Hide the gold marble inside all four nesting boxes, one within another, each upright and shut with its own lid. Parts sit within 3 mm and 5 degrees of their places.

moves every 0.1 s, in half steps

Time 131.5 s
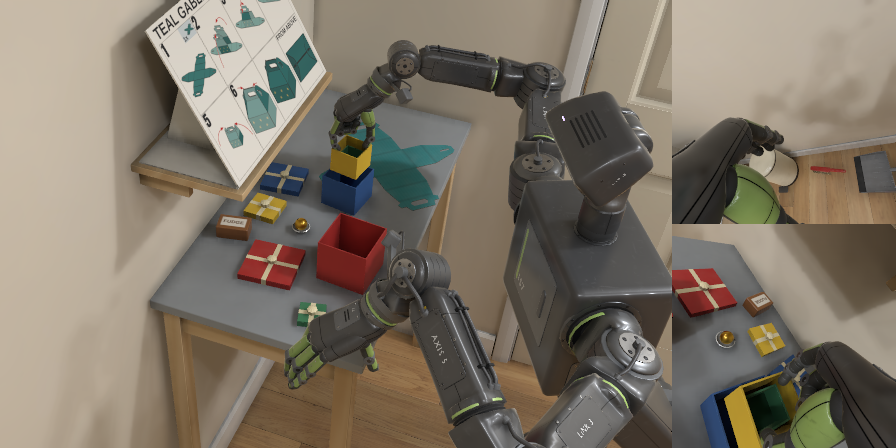C541 R526772633501600500401501485027t516515624i521578624m505536572r491533567l480534562e623734633 L511745453499600500600501507096t515512623i521394624m504394625r487393622l472396602e565722387

hold
hold
R499518496
R497542495500498500500
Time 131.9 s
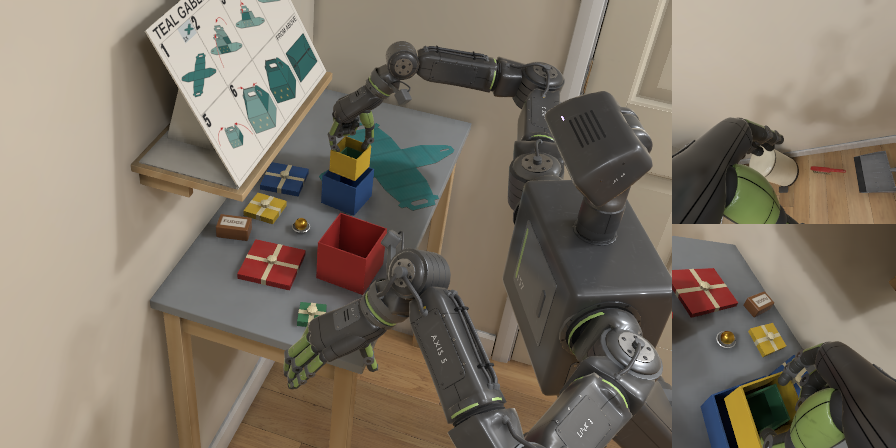C541 R526774633501600499401501485027t516515624i521578624m505536572r491533567l480534562e623734633 L511745452499600500600501507096t515512623i521394624m504394625r487393622l472396602e565722387

R498556498
R500558498
R502556498e502506500
R502552498
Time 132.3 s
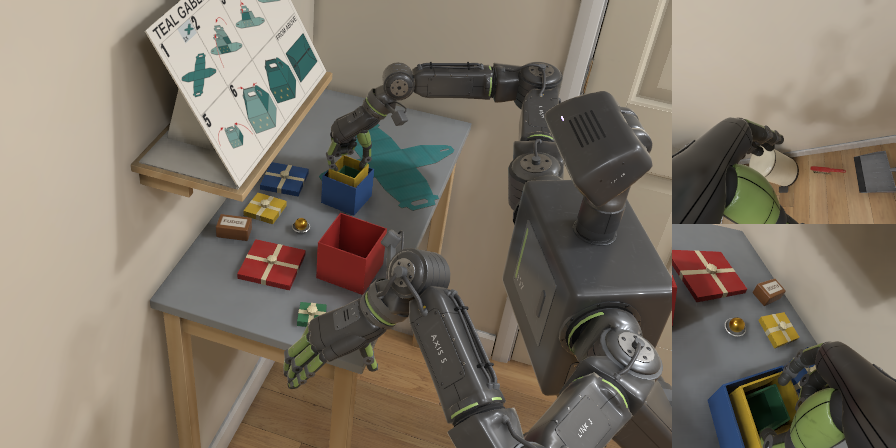C541 R525787633502600499401502484027t516515624i521578624m505536572r491533567l480534562e623735633 L511745453499600500600501507096t515512623i521394624m504394625r487393622l472396602e565722387

R503540496
R502526498
R502512498
hold
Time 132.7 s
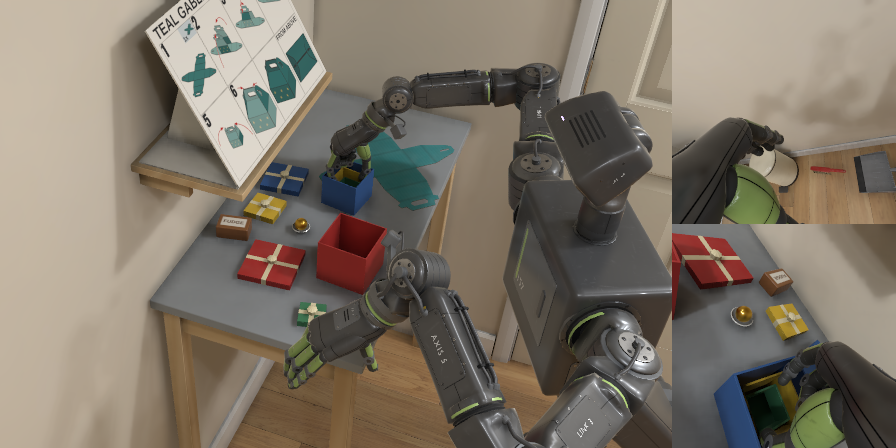C541 R525794633501600499401501484027t516515624i521578624m505536572r491533567l480534562e622735633 L511745452499600500600501507096t515512623i521394624m504394625r487393622l472396602e565722387

hold
hold
R500494498
R500492498
hold
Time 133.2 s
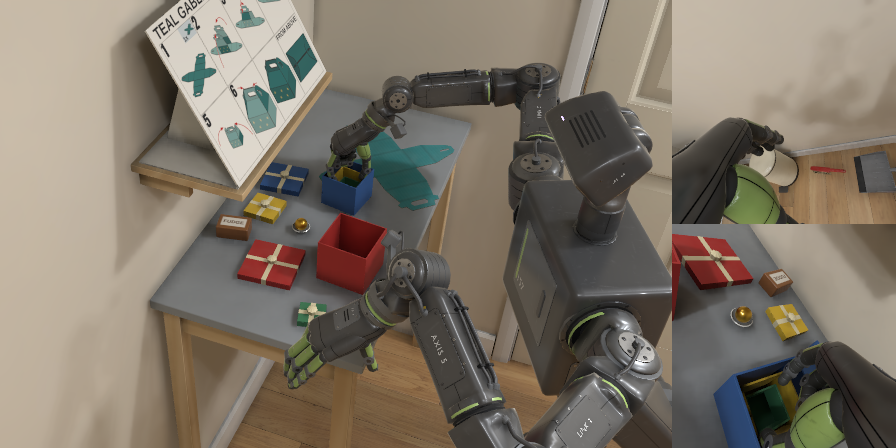C541 R525793633501600499401501484027t516515624i521578624m505536572r491533567l480534562e622735633 L511745452499600500600501508096t515512623i521394624m504394625r487393622l472396602e565722387

R498496498
R500500498
R500502500
R502502500
